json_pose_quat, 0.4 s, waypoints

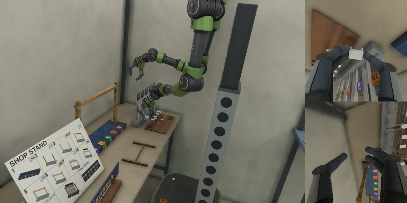R 579 -145 330, 31 -12 -94, -95 3 -31, 43, tips 0 -30 145, 12 30 146, -12 29 147. L 387 10 101, 8 -18 -98, 88 48 -2, 28, tips 0 23 145, 12 -22 147, -12 -23 146. Base. Camera -125 1424 794, 30 -88 -36, -93 -36 10
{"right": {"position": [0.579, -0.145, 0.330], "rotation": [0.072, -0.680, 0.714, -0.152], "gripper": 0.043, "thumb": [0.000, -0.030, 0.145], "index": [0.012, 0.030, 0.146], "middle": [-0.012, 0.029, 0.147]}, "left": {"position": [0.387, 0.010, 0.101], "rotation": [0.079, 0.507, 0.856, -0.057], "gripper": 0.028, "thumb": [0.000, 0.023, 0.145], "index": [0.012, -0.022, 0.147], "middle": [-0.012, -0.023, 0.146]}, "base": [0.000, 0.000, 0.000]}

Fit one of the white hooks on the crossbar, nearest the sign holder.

{"right": {"position": [0.579, -0.145, 0.329]}, "left": {"position": [0.405, 0.049, 0.131], "rotation": [0.177, 0.287, 0.937, -0.088], "gripper": 0.014, "thumb": [0.000, 0.015, 0.143], "index": [0.012, -0.016, 0.145], "middle": [-0.012, -0.016, 0.145]}}
